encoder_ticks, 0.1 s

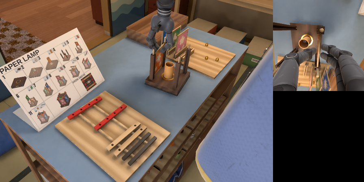R joints 97 41 -121 102 -61 -2 125, 758 -265 181, 4 1 -100, 91 42 4, 11, tips 0 -17 176, 15 16 178, -15 16 178. Torso joints 913. Base. Camera 29 404 797, 60 -43 -68, -58 -81 0
3154,2509,671,3208,1350,2026,3469,11,0,-17,176,15,16,178,-15,16,178,913,0,0,2048

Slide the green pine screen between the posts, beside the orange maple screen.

3159,2511,673,3211,1345,2029,3470,13,0,-18,176,15,17,178,-15,18,178,913,0,0,2048
